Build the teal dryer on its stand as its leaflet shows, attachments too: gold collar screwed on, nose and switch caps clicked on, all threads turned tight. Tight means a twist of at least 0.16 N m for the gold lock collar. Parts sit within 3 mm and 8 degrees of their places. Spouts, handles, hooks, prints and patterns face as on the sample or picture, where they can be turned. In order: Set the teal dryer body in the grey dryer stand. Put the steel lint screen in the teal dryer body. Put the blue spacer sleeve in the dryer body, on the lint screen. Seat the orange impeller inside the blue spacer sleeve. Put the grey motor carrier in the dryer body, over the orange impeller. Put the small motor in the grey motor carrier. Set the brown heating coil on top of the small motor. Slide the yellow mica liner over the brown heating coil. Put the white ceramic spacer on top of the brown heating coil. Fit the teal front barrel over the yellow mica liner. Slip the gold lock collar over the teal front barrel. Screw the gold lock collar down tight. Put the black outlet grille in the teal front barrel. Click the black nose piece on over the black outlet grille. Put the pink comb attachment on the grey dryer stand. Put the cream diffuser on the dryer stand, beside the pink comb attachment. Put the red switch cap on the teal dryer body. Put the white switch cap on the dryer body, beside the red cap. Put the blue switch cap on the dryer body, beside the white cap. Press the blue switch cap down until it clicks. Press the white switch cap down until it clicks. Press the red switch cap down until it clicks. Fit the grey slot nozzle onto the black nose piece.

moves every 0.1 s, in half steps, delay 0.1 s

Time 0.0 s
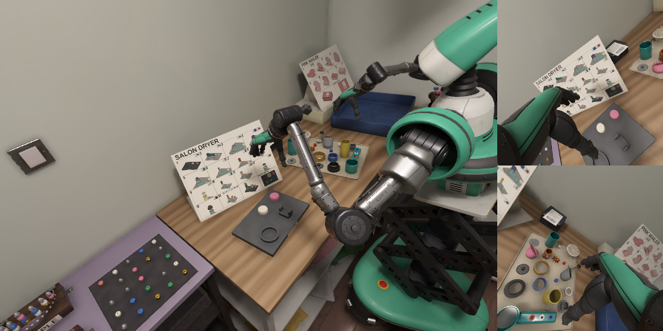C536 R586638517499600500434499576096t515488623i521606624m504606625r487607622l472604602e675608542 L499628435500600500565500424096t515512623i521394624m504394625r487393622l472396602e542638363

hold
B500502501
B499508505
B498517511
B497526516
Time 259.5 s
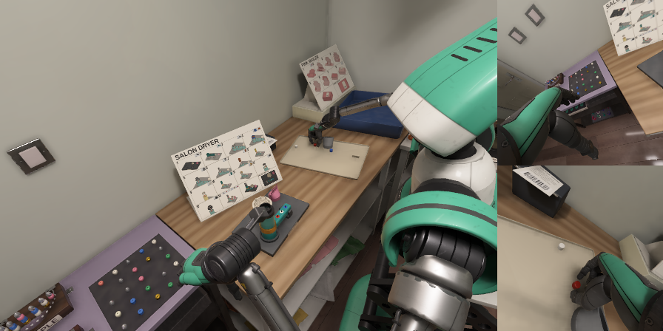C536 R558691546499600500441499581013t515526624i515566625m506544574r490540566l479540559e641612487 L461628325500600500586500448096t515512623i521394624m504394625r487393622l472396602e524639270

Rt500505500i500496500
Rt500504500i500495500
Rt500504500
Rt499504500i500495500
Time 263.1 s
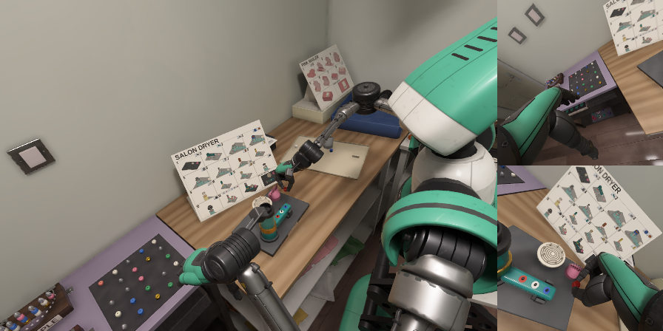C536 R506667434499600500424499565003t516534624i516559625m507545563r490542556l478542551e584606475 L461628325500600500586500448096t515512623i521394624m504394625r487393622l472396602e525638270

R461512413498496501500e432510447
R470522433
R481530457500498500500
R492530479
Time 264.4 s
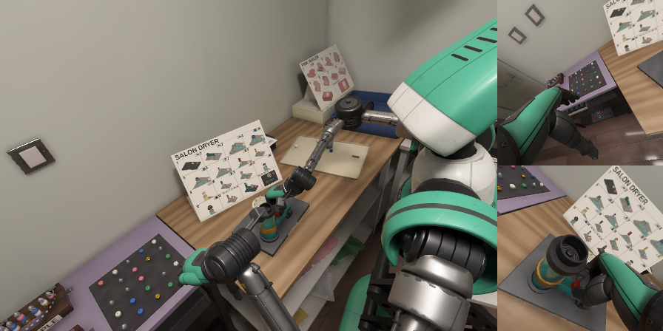C536 R497677416499600500422500563003t516534624i516559625m507545563r490542556l478542551e572611465 L461628325500600500586500448096t515512623i521394624m504394625r487393622l472396602e524639270

R500504500
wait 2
R500500500t501508498i501492498r500501500
R500502500t500503499i500497499
Rt500499500i500501500r500499500
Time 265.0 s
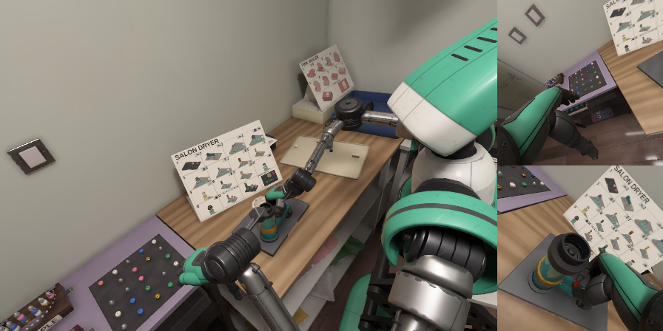C536 R497678416499600500422500563003t516534624i516559625m507545563r490542556l478542551e572612465 L461628325500600500586500448096t515512623i521394624m504394625r487393622l472396602e524639270

Rt500499500r500499500
R500496500t500498500i500502500
R500490500t500498500i500502500
R502480501t500494500i499506500m500500502r500500501l500499501
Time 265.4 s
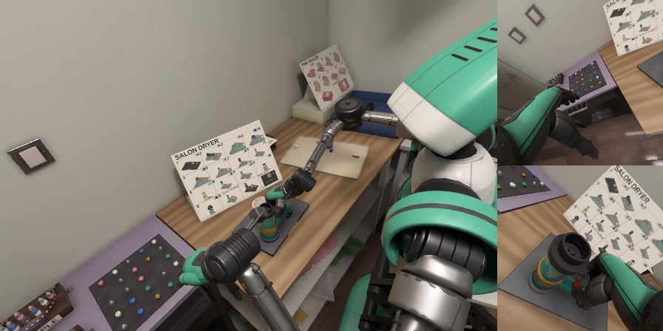C536 R497678416499600500422500563006t515532624i516561625m507545563r490541556l478542551e572612465 L461628325500600500586500448096t515512623i521394624m504394625r487393622l472396602e524639270

R502472501m500501504r500499504l501497503
R500472500m500500505l500499504
R500476500m500499507r500499507l500499503e500482500
R501486498l500500506
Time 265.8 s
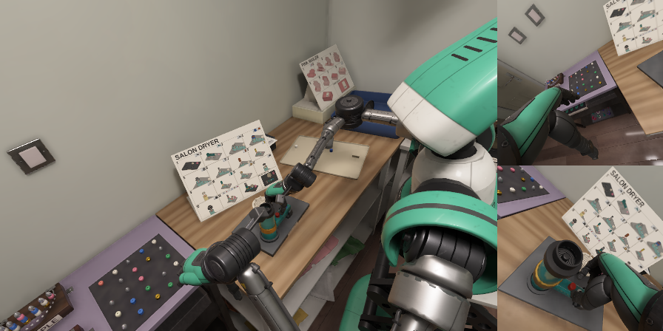C536 R497672416499600500422500563014t515526624i515567626m507545567r490540560l478540554e572609465 L461628325500600500586500448096t515512623i521394624m504394625r487393622l472396602e524639270

R501494498m500500503
Rm499500502r500500502
Rm499500502r500500502
R501498502
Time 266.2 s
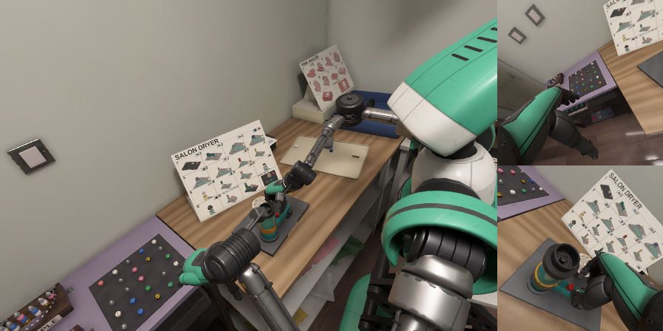C536 R497671416499600500422500563014t515526624i515567626m507544572r490540564l478540559e572608465 L461628325500600500586500448096t515512623i521394624m504394625r487393622l472396602e524639270

R503492511500502500500m500500502
R507486527499506502500
R513484554497514503500
R521486579497518503500
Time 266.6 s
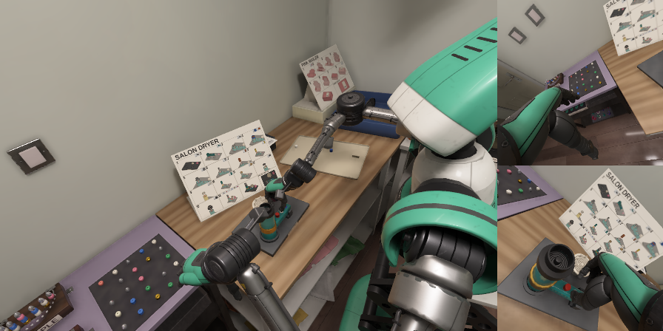C536 R498669420499600499424499565014t515526624i515567626m506544574r490540566l478540559e576607469 L461628325500600501586500448096t515512623i521394624m504394625r487393622l472396602e524639270

R526492595497522503500e557494546
R528496602495524503500e564494546
R530496605496524505500e567498543
R530498605496524505500e568502539
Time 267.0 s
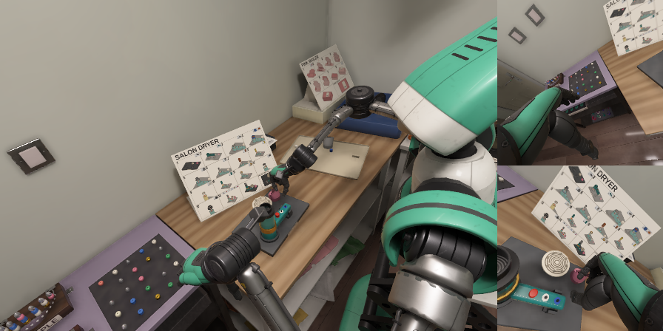C536 R503667438496600497435500576014t515526624i515567626m506544574r490540566l478540559e586607477 L461628325500600501586500448096t515512623i521394624m504394625r487393622l472396602e525638270

R529500607496524505500e566502532
R529502607497524503500e563502527
R530502605499524504500e560502522
R528502604498524506500e559504519
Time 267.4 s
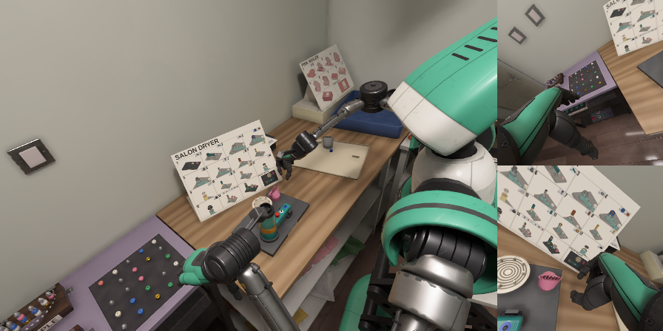C536 R510667464491599495451500587014t515526624i515567626m506544574r490540566l478540559e604607485 L461628325500600501586500448096t515512623i521394624m504394625r487393622l472396602e525638270

R528504604498524506500e554504514
R530506605498524506500e549504510
R530504605498524506500e541502508
R530508603499524504500e538506507
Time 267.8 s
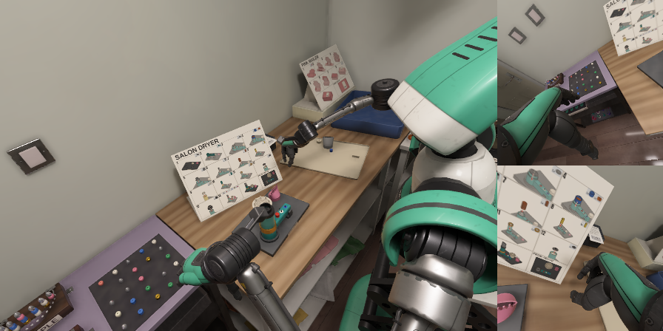C536 R515668484486599495466500594014t515526624i515567626m506544574r490540566l478540559e613608487 L461628325500600501586500448096t515512623i521394624m504394625r487393622l472396602e525638270

R528506604498524506500e536506504
R528506604500524506500e529504502
R530512603500524506500e520504502
R528512602500524506500
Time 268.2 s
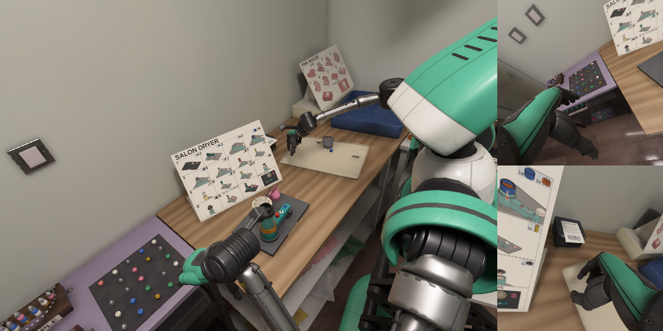C536 R522670507481598497483500599014t515526624i515567626m506544574r490540566l478540559e620609488 L461628325500600500586500448096t515512623i521394624m504394625r487393622l472396602e525638270

R528512602500524506500
R528514602500524506500
R529522600500524506500
R526528595503522505500
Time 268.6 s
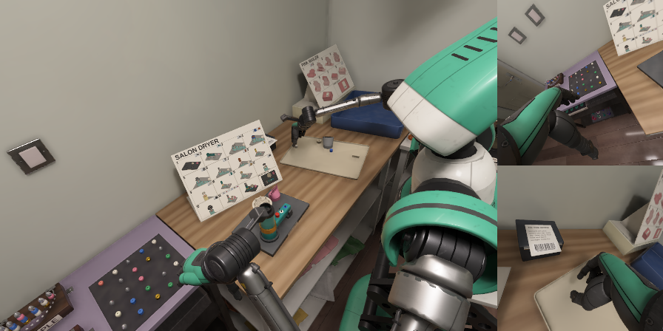C536 R528673529477597500501501600014t515526624i515567626m506544574r490540566l478540559e622611488 L461628325500600500586500448096t515512623i521394624m504394625r487393622l472396602e525639270

R522536580503518503500e480510498
R516540559501512502500
R507536531501506502500
R503532511
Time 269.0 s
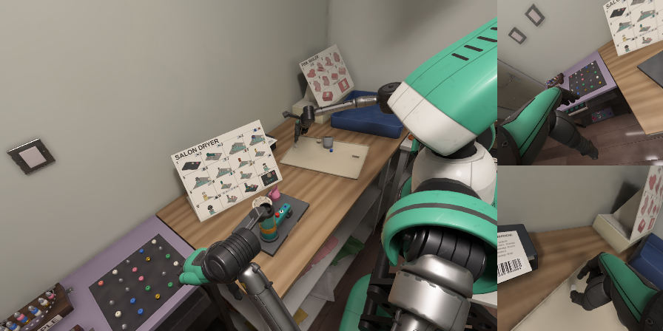C536 R533681548474596503515501599014t515526624i515567626m506544574r490540566l478540559e618614488 L461628325500600500586500448096t515512623i521394624m504394625r487393622l472396602e525639270

R501516502
hold
R499500498
hold
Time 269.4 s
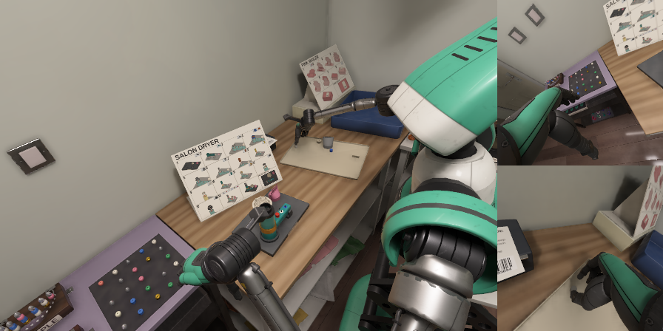C536 R533684548473596504515500599014t515526624i515567626m506544574r490540566l478540559e618615488 L461628325500600500586500448096t515512623i521394624m504394625r487393622l472396602e525639270

hold
hold
R501512498
R502526499500502500500
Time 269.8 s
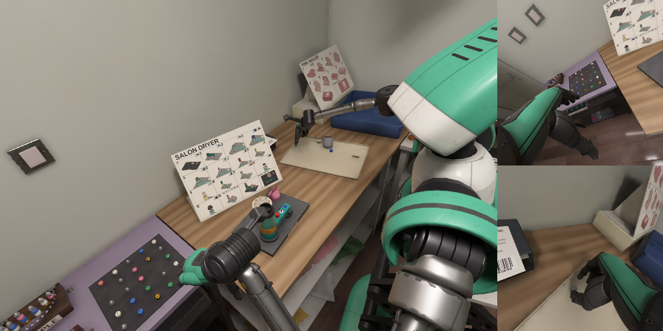C536 R533686548473596504515500599014t515526624i515567626m506544574r490540566l478540559e618616488 L461628325500600500586500448096t515512623i521394624m504394625r487393622l472396602e525638270

R502530499
R500524500
R500514500
hold
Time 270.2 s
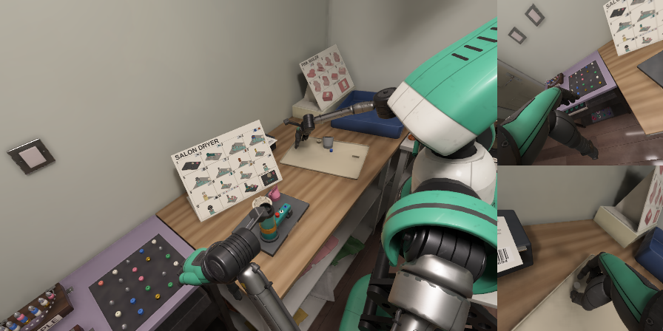C536 R533691548473596504516500599014t515526624i515567626m506544574r490540566l478540559e616618487 L461628325500600500586500448096t515512623i521394624m504394625r487393622l472396602e525639270

hold
hold
R500500500t500505500i501494500
R502502501
Ri500494500
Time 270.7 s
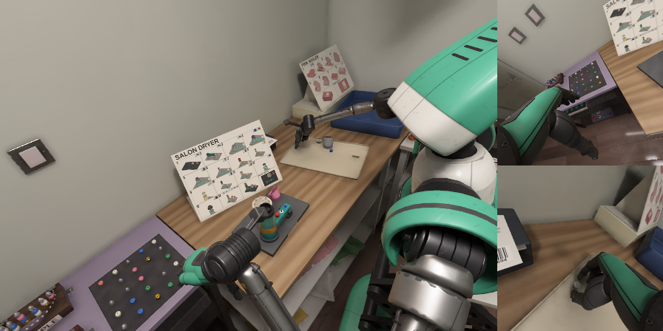C536 R533691548473596504516500599011t515528624i515565626m506544574r490540566l478540559e616618487 L461628325500600500586500448096t515512623i521394624m504394625r487393622l472396602e525638270

Rt499504500i500494500
Rt499504500i500494500
Rt500504500i501494500
Rt501503499i501496499
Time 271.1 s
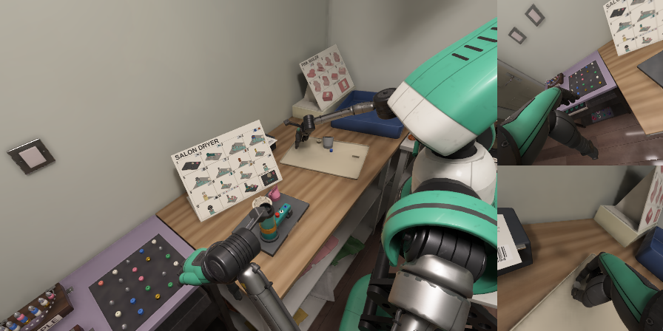C536 R533691548473596504516500599005t515532625i516559626m506544574r490540566l478540559e616618487 L461628325500600500586500448096t515512623i521394624m504394625r487393622l472396602e525638270

Rt501507498i501492497m500500498r500500498l501500499
Rt501512496i502489495m500500497r500500497l501500497
hold
Rt501513496i502488496m500500497r500500497
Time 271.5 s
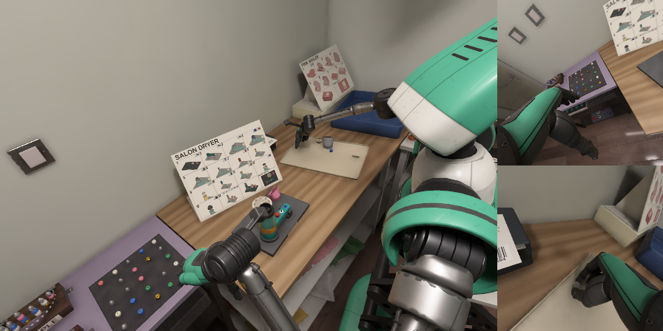C536 R533691548473596504516500599003t515532624i516558625m506544572r490540564l479540557e616618487 L461628325500600500586500448096t515512623i521394624m504394625r487393622l472396602e525639270

Rm500500497r500500497l500500498
R500496500m500500497l500500498
R500486500m500500497r500500497l500501498
R499472496
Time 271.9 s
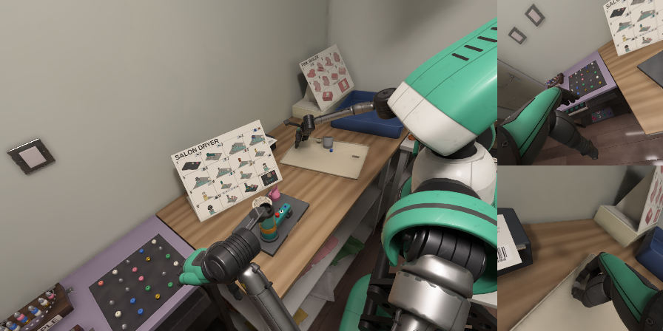C536 R533690548473596504516500599003t515533624i516558626m506544569r490540560l479540555e617618487 L461628325500600500586500448096t515512623i521394624m504394625r487393622l472396602e525639270

R495460482500496500500m500500497r500501497l500501498
R490454462500492500500
R484454435500486500500e526476503
R478462410500480500500m500500497r499501498l500501498e526478503
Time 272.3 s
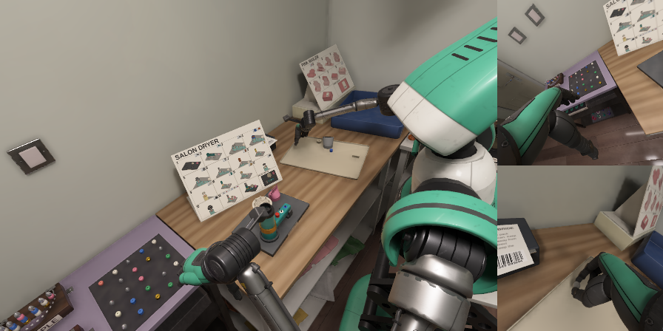C536 R531681540473596503510500599003t515533624i516558626m506544566r491541558l479541553e621614488 L461628325500600500586500448096t515512623i521394624m504394625r487393622l472396602e525638270

R475470399500476500500e522484502
R475478395498476499500
R473482394498476499500m500501499r500502499
R473486392498476499500
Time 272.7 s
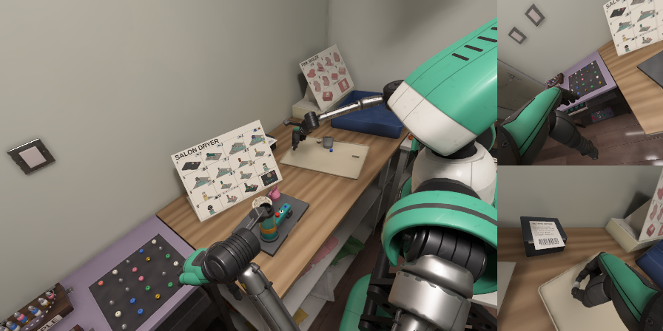C536 R526676520473596499495499600003t515533624i516558626m506544563r490541556l478542551e624612488 L461628325500600500586500448096t515512623i521394624m504394625r487393622l472396602e525638270

R474488390500478500500
R473486392500478500500e484492499
R473486392498476499500e475488499
R473486394498476499500
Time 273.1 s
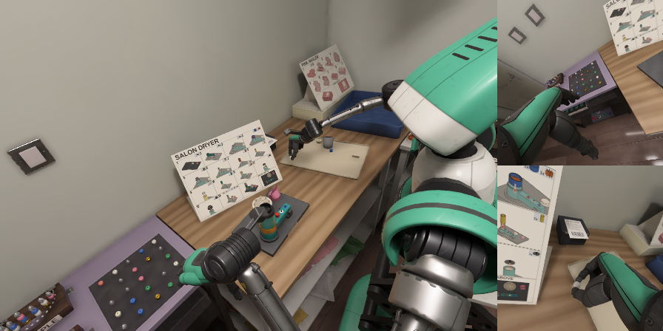C536 R520673494474596494476499597004t515533624i516558626m506545563r490543556l478542551e621610488 L461628325500600500586500448096t515512623i521394624m504394625r487393622l472396602e525638270

R473488392498476499500
R473486392500476500500
R473486392500476500500
R473486394500476500500e449494489
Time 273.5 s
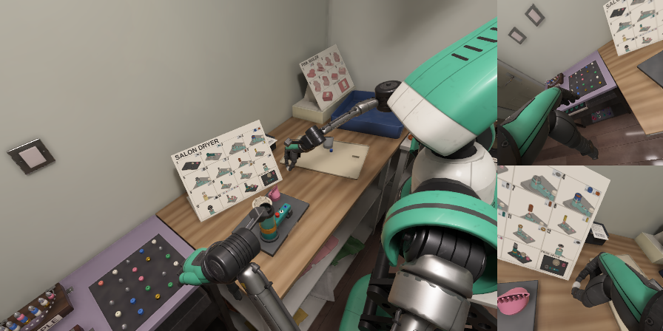C536 R514670470476596490459499591004t515533624i516558626m506545563r490543556l478542551e613611487 L461628325500600500586500448096t515512623i521394624m504394625r487393622l472396602e524638270

R473486392498476499500e447490489
R473486392498478499500e442494485
R473492392498478499500e437500479
R471492393500476500500e436498475
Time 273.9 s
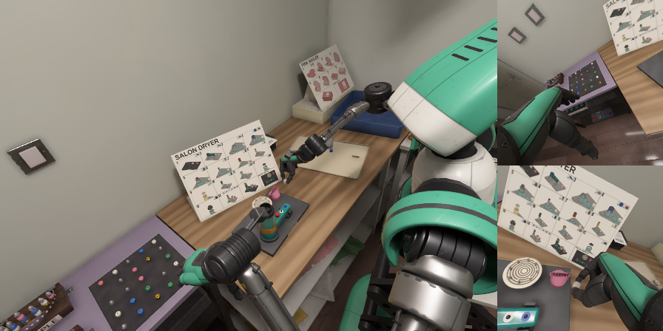C536 R509668450478597486446500584004t515533624i516558626m506545563r490543556l478542551e604610485 L461628325500600500586500448096t515512623i521394624m504394625r487393622l472396602e524639270

R475498395500476500500e439502474
R477508400500478500500e438508469
R481520422499486502500e448516470
R487530446498492501500e463516477
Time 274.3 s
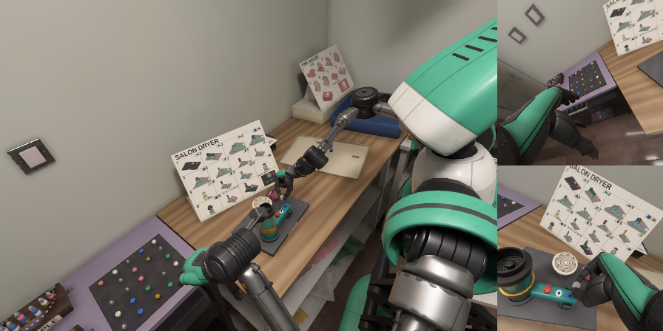C536 R503669427481597483433499574004t515533624i516558626m506545563r490543556l478542551e590610479 L461628325500600500586500448096t515512623i521394624m504394625r487393622l472396602e525639270

R493532473
R498528491500498500500
R500516500
hold
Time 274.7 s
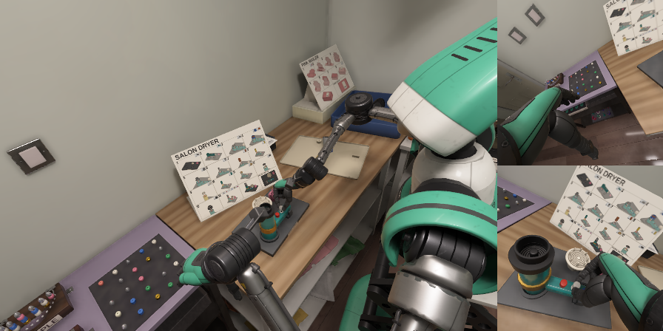C536 R502675422481597482431499572004t515533624i516558626m506545563r490543556l478542551e585614476 L461628325500600500586500448096t515512623i521394624m504394625r487393622l472396602e524639270

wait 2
R502500501
R499504502
R499508502
R500510500
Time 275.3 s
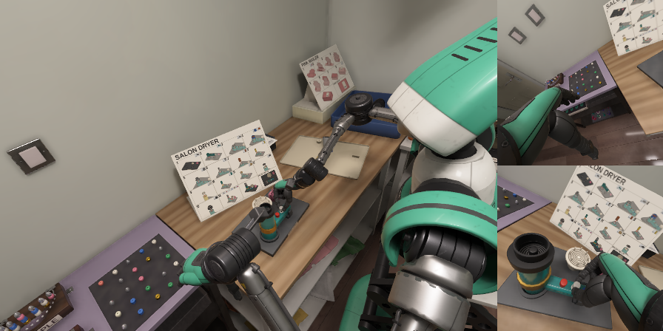C536 R502676423481597482431499572004t515533624i516558626m506545563r490543556l478542551e585614476 L461628325500600500586500448096t515512623i521394624m504394625r487393622l472396602e524639270

R500508500
hold
hold
hold
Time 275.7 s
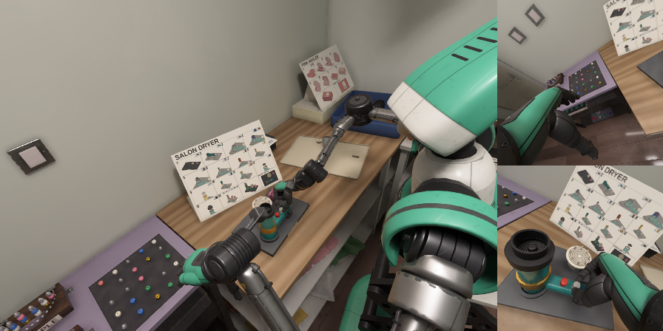C536 R502677423481597482431499572004t515533624i516558626m506545563r490543556l478542551e585615476 L461628325500600500586500448096t515512623i521394624m504394625r487393622l472396602e524639270

Rt501506498i501494498
R500500500t500499500i500499500
Ri500501500
Rt500499500i500502500
R500496500t500499500i500502500
R500492500t500498500i499503500
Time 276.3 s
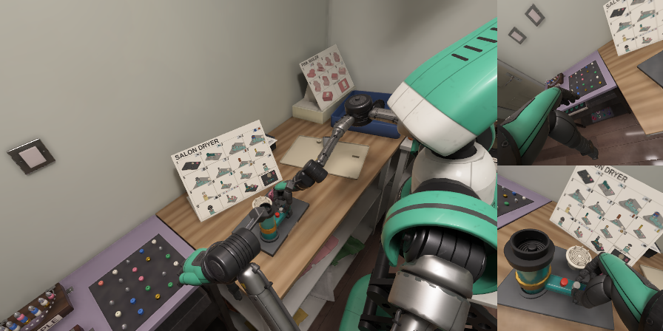C536 R502678423481597482431499572007t515531624i516560626m506545563r490543556l478542551e585615476 L461628325500600500586500448096t515512623i521394624m504394625r487393622l472396602e524639270

R502482501t500494500i499508500m500498503r500499504l501498502
R502472501t500495500m500499504l501498503
R500472500t500497500m500499507r500498507l501498506
R500476500m500500504l500499505
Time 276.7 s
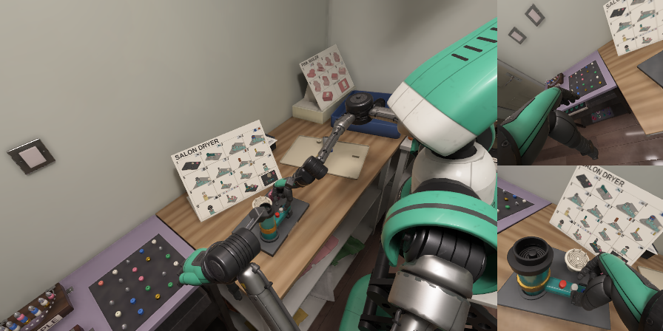C536 R502673423481597482431499572015t515526624i515567626m507544567r490542560l479540554e585613476 L461628325500600500586500448096t515512623i521394624m504394625r487393622l472396602e524639270

R500484500r500500504l500499503
Rm500500502r500500502l500500502
Rr500500502l500500502
Ri500499499m500500502
R502500501m500500502r500500502
R509498511501500498500m500500502r500499501e510490507
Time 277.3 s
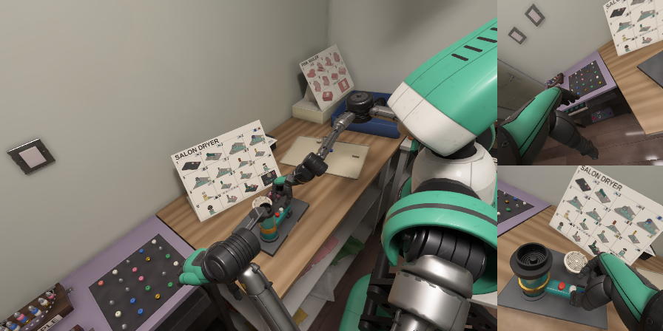C536 R502671423481597482431499572015t515526624i515568626m507544571r490541565l478539559e585612476 L461628325500600500586500448096t515512623i521394624m504394625r487393622l472396602e524639270

R519496527503498497500m500500502
R533496551506494493500m500500502
R546498570509492490500
R555498583512490489500e575482535
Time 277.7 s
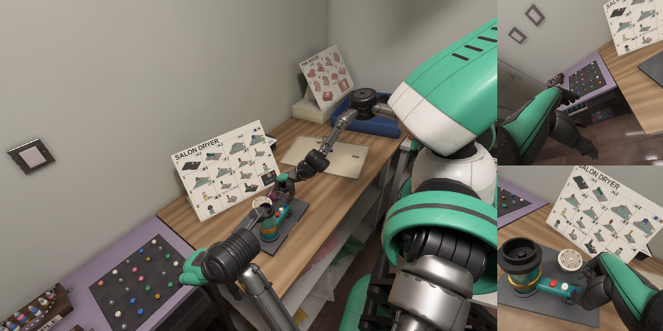C536 R506670428484597484429500571015t515526624i515567625m507543573r490540566l478539559e591611479 L461628325500600501586500448096t515512623i521394624m504394625r487393622l472396602e525639270

R559500588514490487500e582480532
R561500589514490487500e588486528
R561502589512490489500e588492520
R561502589514490489500e591492516
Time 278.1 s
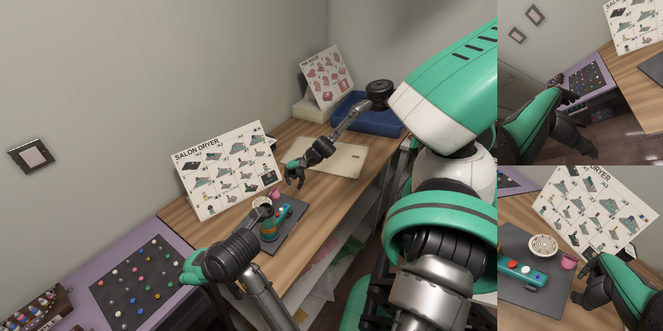C536 R520670450494600494424499565015t515526624i515567625m507543574r490540566l478539559e613607487 L461628325500600501586500448096t515512623i521394624m504394625r487393622l472396602e525638270

R563504589514490489500
R561502589514492489500
R559502588515492490500
R561504589516490488500
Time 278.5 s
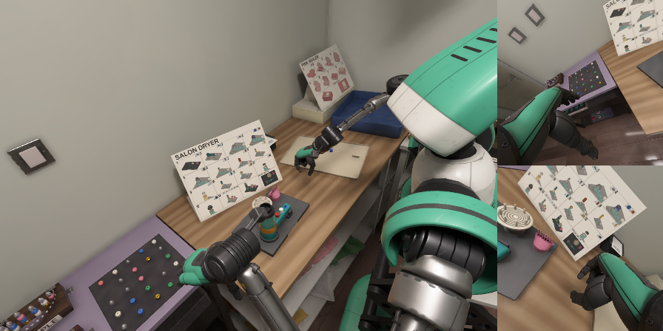C536 R533671467501600502420499560015t515526624i515567625m507543574r490540566l478539559e628607488 L461628325500600501586500448096t515512623i521394624m504394625r487393622l472396602e524639270

R561504589514490487500
R561504589515490490500
R561506589515490492500
R561506589515490492500
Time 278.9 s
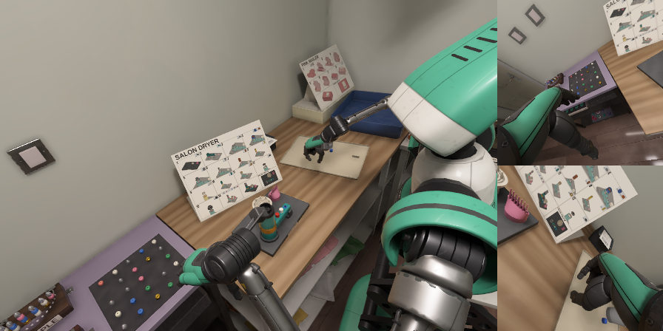C536 R546672487508599514416500554015t515526624i515567625m507543574r490540566l478539559e646609486 L461628325500600501586500448096t515512623i521394624m504394625r487393622l472396602e524639270

R561506589515490492500
R561510589515490490500
R561512589517492492500
R562518587517492492500
